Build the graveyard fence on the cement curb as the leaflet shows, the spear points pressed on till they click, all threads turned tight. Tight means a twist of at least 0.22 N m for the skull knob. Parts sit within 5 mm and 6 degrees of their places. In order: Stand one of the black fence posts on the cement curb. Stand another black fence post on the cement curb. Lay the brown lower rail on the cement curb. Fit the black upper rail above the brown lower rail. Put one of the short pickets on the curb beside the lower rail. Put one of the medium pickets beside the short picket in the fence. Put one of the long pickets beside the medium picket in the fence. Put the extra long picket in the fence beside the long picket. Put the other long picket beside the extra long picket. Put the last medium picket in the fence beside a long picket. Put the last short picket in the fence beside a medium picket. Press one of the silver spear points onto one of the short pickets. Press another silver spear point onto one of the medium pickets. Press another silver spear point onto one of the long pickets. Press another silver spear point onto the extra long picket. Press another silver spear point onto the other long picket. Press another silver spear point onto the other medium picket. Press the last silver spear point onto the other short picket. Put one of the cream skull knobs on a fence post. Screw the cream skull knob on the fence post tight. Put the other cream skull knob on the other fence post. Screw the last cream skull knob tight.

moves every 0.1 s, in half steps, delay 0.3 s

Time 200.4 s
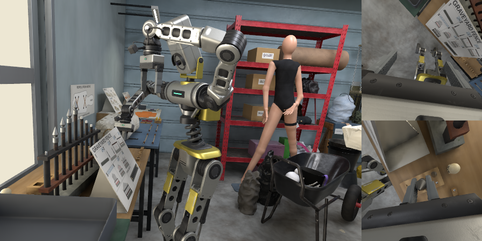C510 R417600580494594466401499515020e445516659 L472513465500600500445500584110e538471441

R482406463500486500500
R478408459500486500500
R477410457500484500500
R475414452500484500500
R473416446500484500500
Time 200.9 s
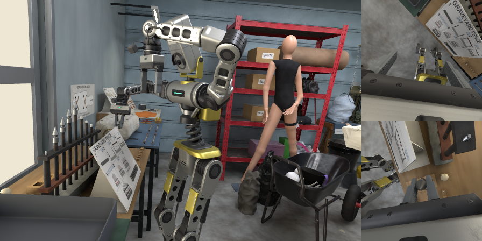C510 R413572573499594466400500503020e443516658 L472513465500600500445500584110e538471441

R471420442500484500500
R470424440500484500500
R466428436500484500500e442468426
R464434432500484500500e447468421
R462438428500484500500e451470413
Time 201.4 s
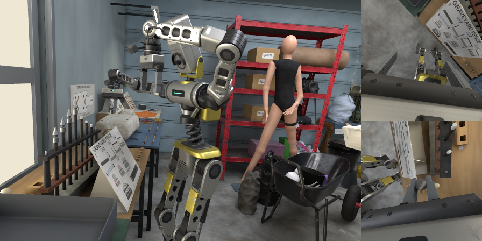C510 R406549559504594466401500487020e426514644 L472513465500600500445500584110e538471441

R461448421500484500500e458470407
R457458417498484502500
R455476415498484502500
R455496415500484502500
R461524423500486502500
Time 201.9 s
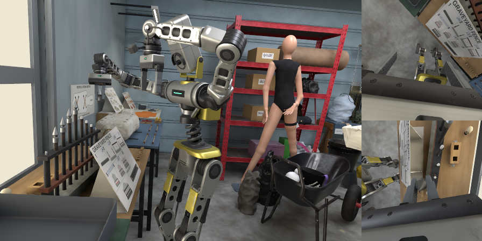C510 R396531539510594468404501472020e412506621 L472513465500600500445500584110e538471441

R469554442498488502500
R478568467498490502500
R489566487500494500500
R496556496500496500500
R500548500
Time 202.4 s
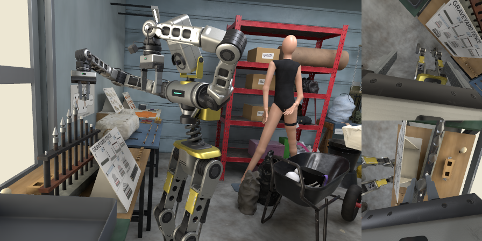C510 R386533518514594469409500458020e407504598 L472513465500600500445500584110e538471441

R500532500
R500514500
hold
hold
R500500502
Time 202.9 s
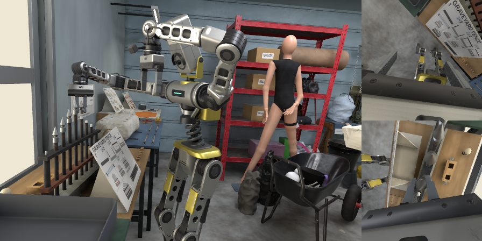C510 R385547516516594469411500455020e406511597 L472513465500600500445500584110e538471441

R500504502502502500500
R502510500
R502512500
R500512500
R500512502
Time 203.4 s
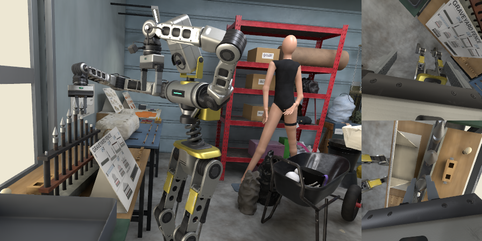C510 R385548517515594470410500455020e406511597 L472513465500600500445500584110e538471441

R500512500
R500510500
R500510500
R500510500
R500510500
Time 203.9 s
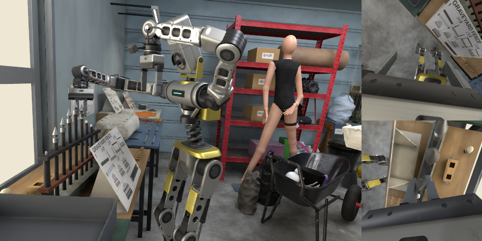C510 R385551517515594470410500455020e406512598 L472513465500600500445500584110e538471441

R500510500
R500514502
R500518502
R500522502502500500500
R498502500500500500500
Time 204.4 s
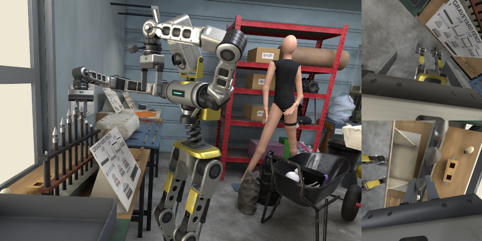C510 R385552516515594469410500456020e406513598 L472513465500600500445500584110e538471441

R498500500502500500500
hold
hold
hold
hold
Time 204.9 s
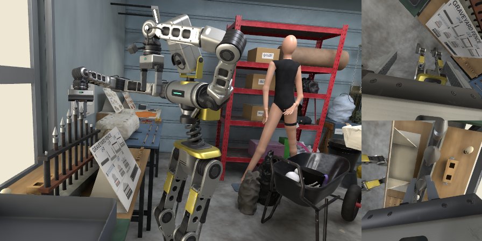C510 R385553516515594469410500456020e406514598 L471513465500600500445500584110e538471441

R500500502500500500512
R500500502502500500500
hold
hold
hold
R498484504
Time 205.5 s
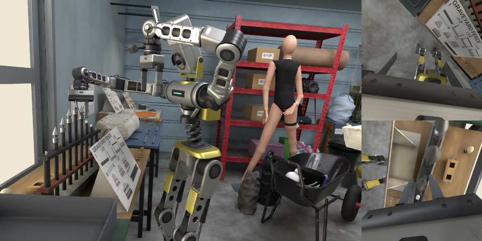C510 R385553517515594470410500456032e406513598 L472513465500600500445500584110e538471441

R495462512
R493444522500498500500
R492436532500494500500
R497450554500486500500
R505478582500476500500
